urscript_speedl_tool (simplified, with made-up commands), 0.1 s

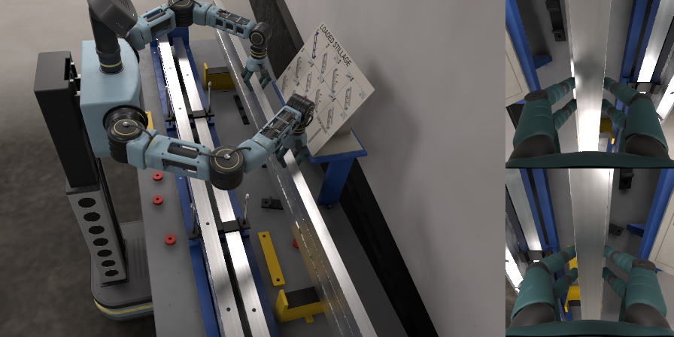R 200 976 941, 0 100 0, 96 0 27, 29, tips 19 -22 130, 19 23 131, -19 23 131, -19 -22 130. L 88 978 1346, 0 100 0, -96 0 -27, 29, tips 19 22 131, 19 -23 131, -19 -23 131, -19 22 130. Base. Camera 1265, 6 74 67, 100 -8 0

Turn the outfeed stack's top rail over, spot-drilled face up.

right: speedl(in_tool([0.004, 0.022, -0.038, -0.56, 0.05, 0.00]), a=5)
right: rq_move(222)
right: set_thumb([0.000, 0.000, 0.000])
right: set_index([0.000, 0.000, 0.000])
right: set_middle([0.000, 0.000, 0.000])
right: set_ring([0.000, 0.000, 0.000])
left: speedl(in_tool([-0.004, -0.022, -0.048, 0.56, -0.06, 0.00]), a=5)
left: rq_move(223)
left: set_thumb([0.000, 0.000, 0.000])
left: set_index([0.000, 0.000, 0.000])
left: set_middle([0.000, 0.000, 0.000])
left: set_ring([0.000, 0.000, 0.000])
set_base([0.000, 0.000, 0.00])
